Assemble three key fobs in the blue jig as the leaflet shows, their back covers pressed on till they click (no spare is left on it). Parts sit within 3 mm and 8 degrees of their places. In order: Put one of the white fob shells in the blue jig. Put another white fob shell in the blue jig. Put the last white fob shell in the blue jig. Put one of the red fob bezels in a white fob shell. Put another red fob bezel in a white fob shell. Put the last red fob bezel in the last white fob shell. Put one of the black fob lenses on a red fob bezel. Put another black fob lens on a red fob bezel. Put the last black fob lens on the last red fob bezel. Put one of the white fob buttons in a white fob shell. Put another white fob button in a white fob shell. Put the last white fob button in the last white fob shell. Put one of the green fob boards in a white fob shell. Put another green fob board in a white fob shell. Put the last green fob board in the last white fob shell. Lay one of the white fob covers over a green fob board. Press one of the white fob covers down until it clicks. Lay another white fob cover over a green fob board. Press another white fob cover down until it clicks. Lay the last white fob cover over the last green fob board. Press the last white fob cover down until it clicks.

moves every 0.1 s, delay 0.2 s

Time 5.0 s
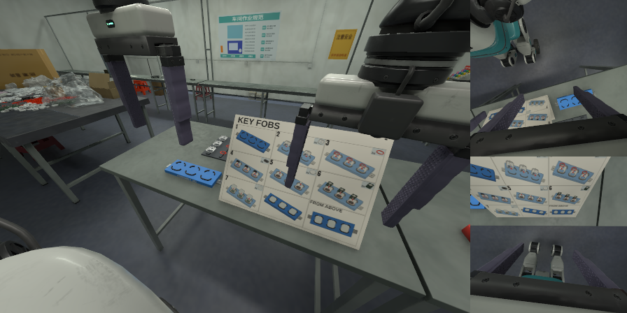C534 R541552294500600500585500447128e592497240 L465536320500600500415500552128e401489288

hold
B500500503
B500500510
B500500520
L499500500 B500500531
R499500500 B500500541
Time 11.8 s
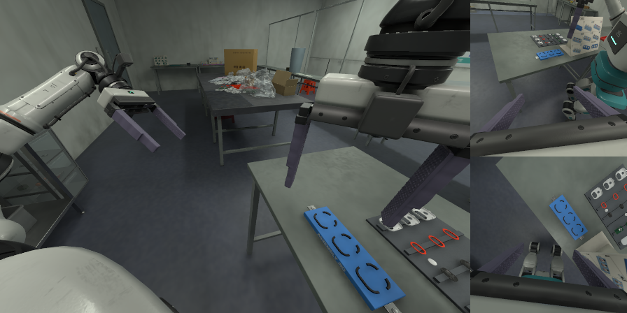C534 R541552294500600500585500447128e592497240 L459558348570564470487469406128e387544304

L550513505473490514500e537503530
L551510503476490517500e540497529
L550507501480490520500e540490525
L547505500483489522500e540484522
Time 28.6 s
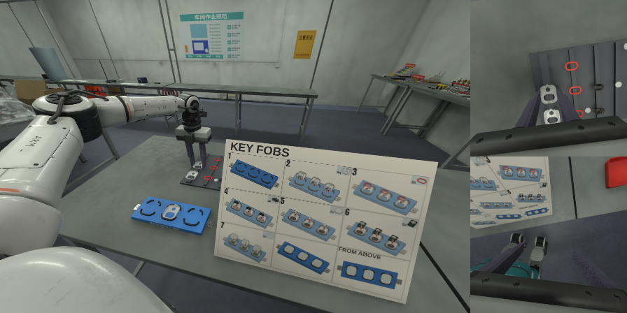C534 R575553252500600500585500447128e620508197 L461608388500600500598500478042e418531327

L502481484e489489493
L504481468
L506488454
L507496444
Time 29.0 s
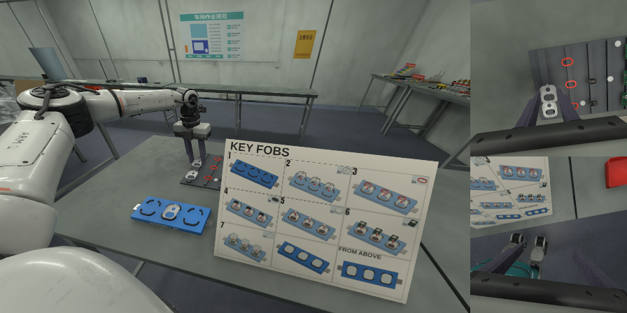C534 R574552252500600500585500447128e620508197 L461601383500600500598500478042e416528325

L508500439
L508500438
L508500439
L508501440
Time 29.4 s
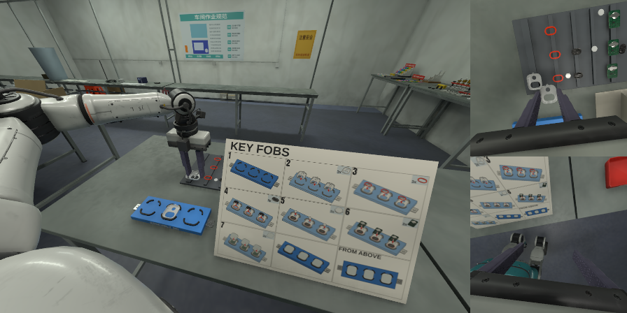C534 R575552252500600500585500447128e620508197 L465599358500600501598500478042e403529318

L507501444e491500492
L506503451e495500495
L505508463e498502498
L503513474
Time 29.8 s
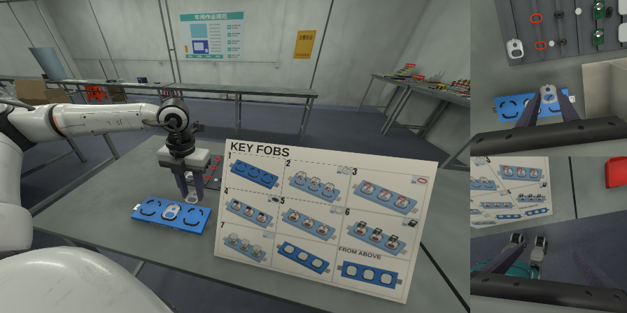C534 R574552252500600500585500448128e620508197 L468600333500600501598500478042e396531313

L502513486
L500511495
L500507500
hold
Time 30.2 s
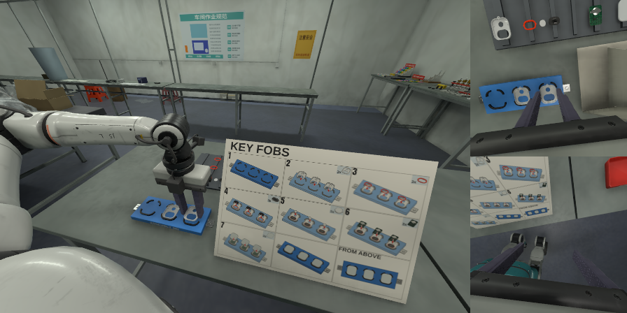C534 R575552252500600500585500447128e620508197 L469605324500600500598500478042e395532312

L500500500
hold
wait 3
L500503500
L500505500
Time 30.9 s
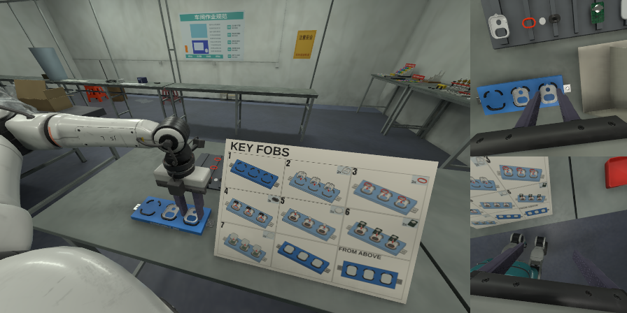C534 R575552252500600500585500447128e620508197 L469606324500600500598500478042e395533312

L500505500
L500503500
hold
L500500500500500500506
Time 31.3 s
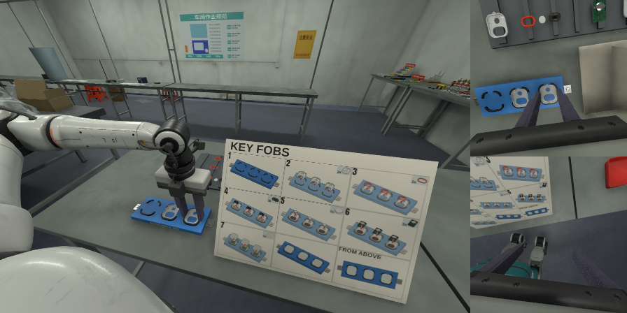C534 R575552252500600500585500447128e620508197 L469608324500600500598500478042e395533312

hold
hold
hold
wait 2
L500499500
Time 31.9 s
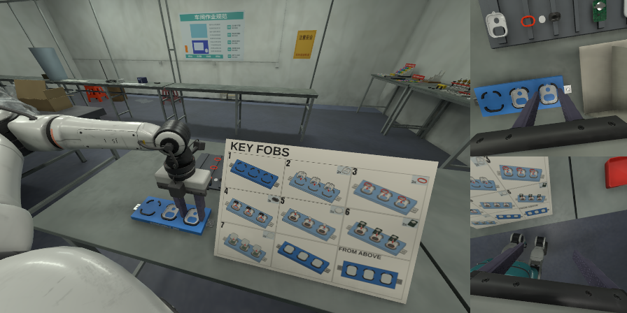C534 R575552252500600500585500447128e620508197 L469608324500600500598500478048e395533312

L500494500
L499487502500500500507
L496482514
L493482528
L490489543
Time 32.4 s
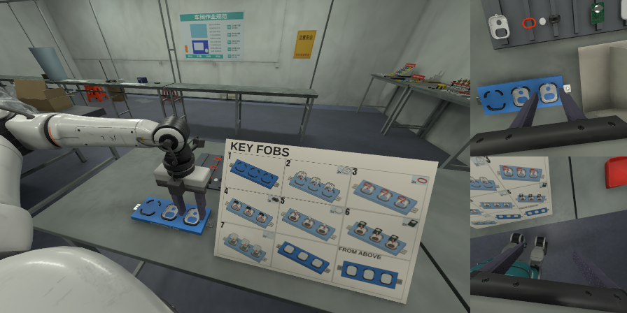C534 R575552252500600500585500447128e620508197 L469605324500600500598500478055e395533312

L487496553
L485499557
L485500556e512493509
L487501551e514491510
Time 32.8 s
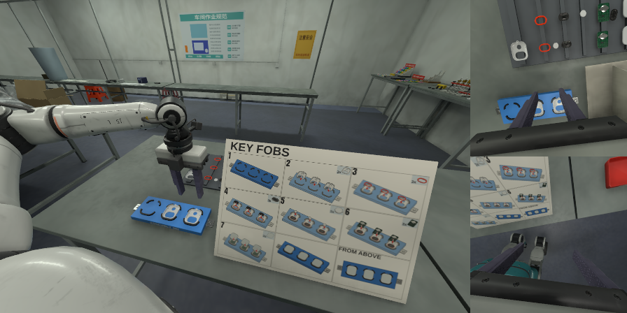C534 R575552252500600500585500447128e620508197 L465599342500600499598499478055e395532312

L489502545
L491505536
L494508527
L497510515
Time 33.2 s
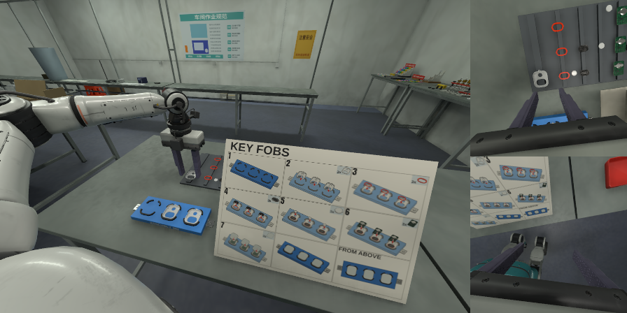C534 R575552252500600500585500447128e620508197 L459600364500600499598499478055e401530317

L499510505
L500506501
hold
hold
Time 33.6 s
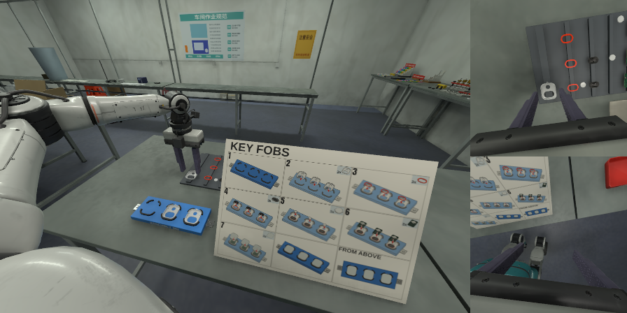C534 R575552252500600500585500447128e620508197 L457604371500600499598500478055e404530319

hold
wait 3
L500504500
L500509500
L500510500
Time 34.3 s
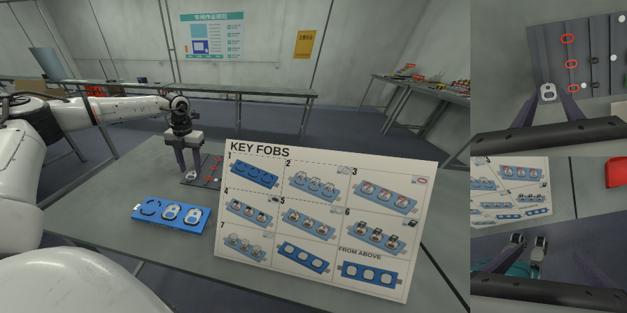C534 R575552252500600500585500447128e620508197 L457604372500600500598500478055e404530319

L500508500500500500485
L500504500
hold
hold
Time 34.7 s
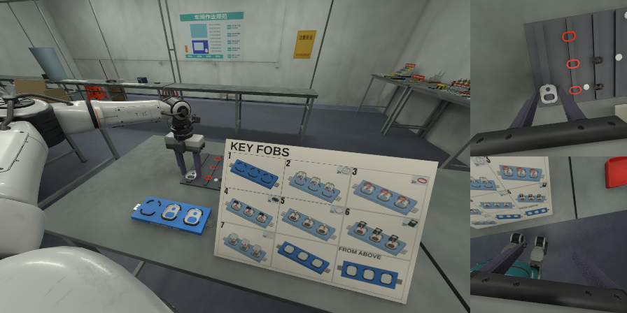C534 R575552252500600500585500447128e620508197 L457608372500600500598500478054e404531319

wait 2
L500499500
L500493500
L499487498
L493483488
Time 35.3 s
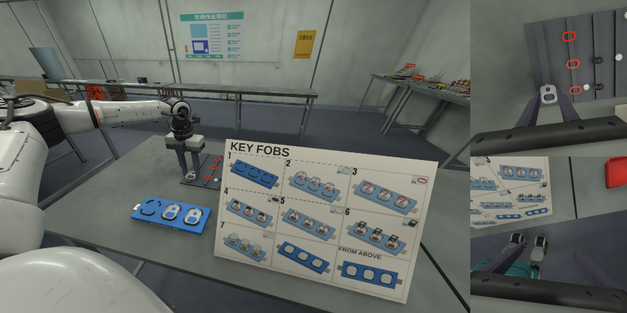C534 R575552252500600500585500447128e620508197 L457607372500600500598500478042e404531319

L485482476
L477487464
L472495455
L470499451
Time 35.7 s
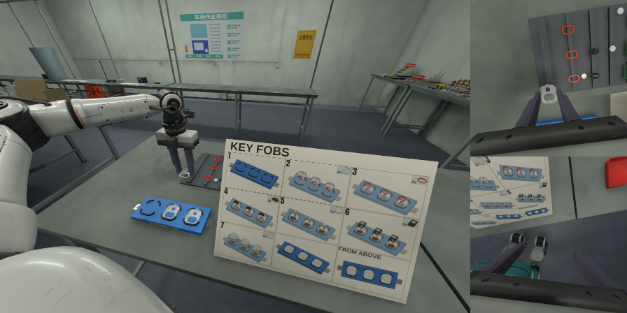C534 R575552252500600500585500447128e620508197 L452600364500600500598500478042e398532315

L470500452
L473502456
L477505462e483529467
L482510471e489525473
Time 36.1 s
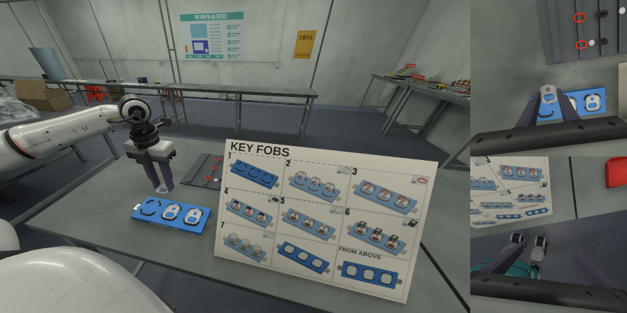C534 R575552252500600500585500447128e620508197 L440599343501600501598500478042e383544299

L488514481e493514480
L494514491e496503489
L498511497e498497496
L500506500e499498499
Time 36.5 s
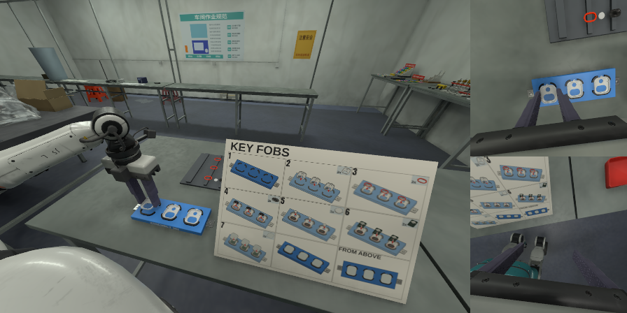C534 R575552252500600500585500447128e620508197 L433604332500600500598500478042e377554286

hold
hold
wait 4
L500502500
L500504500
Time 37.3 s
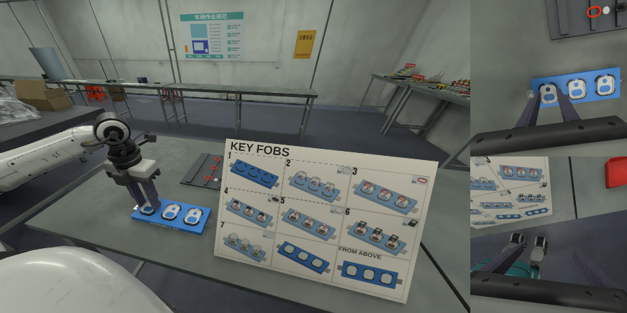C534 R575552252500600500585500447128e620508197 L433606332500600500598500478042e376553284

L500504500
L500502500
hold
L500500500500500500506
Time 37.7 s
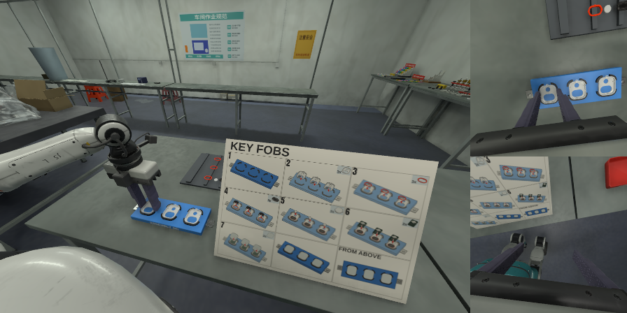C534 R575552252500600500585500447128e620508197 L433607332500600500598500478042e376553284

hold
hold
hold
L500499500
